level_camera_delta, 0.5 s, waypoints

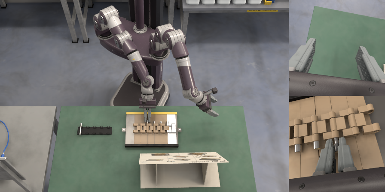R -14 1739 880, -1 70 -72, -100 0 2, 11. L 355 1614 884, 67 74 0, -1 1 -100, 77. Base. Camera 1775, -2 86 51, 100 2 0

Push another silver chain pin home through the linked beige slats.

R500499487500500500489 L500500500
